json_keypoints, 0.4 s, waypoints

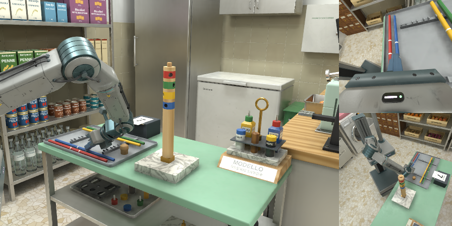R 466 249 31, -47 64 -60, 86 49 -15, 0. Base. Camera 261 -908 482, 42 87 -26, 90 -43 2
{"arm": {"points": [522.4, 171.7, 103.1, 457.3, 244.2, 32.3, 474.6, 253.9, 29.3]}, "base": [0.0, 0.0, 0.000]}

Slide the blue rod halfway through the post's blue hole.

{"arm": {"points": [526.3, 174.5, 99.7, 461.2, 246.4, 28.4, 478.7, 256.3, 25.2]}}
